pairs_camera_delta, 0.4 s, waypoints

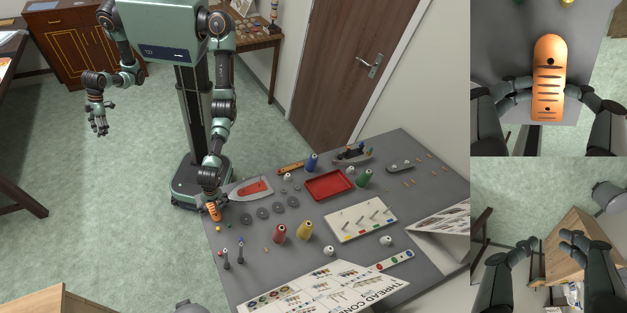R -631 -115 1095, -19 86 47, 81 41 -42, 32, tips 0 -25 145, 12 24 147, -12 24 147. L -96 227 1042, 1 65 76, -93 28 -23, 42, tips 0 30 130, 12 -28 130, -12 -30 131. Base. Camera 942, 0 -65 -76

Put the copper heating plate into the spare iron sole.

R: position x=+0 y=+0 z=+0 rotation rx=+0.5 ry=-0.1 rz=+0.1 grip=+1 thumb thumb_x=+0 thumb_y=+0 thumb_z=+0 index index_x=+0 index_y=+0 index_z=+0 middle middle_x=+0 middle_y=+0 middle_z=+0 | L: position x=+17 y=-47 z=-54 rotation rx=+0.1 ry=+6.2 rz=+7.2 grip=-14 thumb thumb_x=+0 thumb_y=-18 thumb_z=-8 index index_x=+0 index_y=+13 index_z=-5 middle middle_x=+0 middle_y=+16 middle_z=-6 | base forward=+0 left=-1 turn_left=+0.0
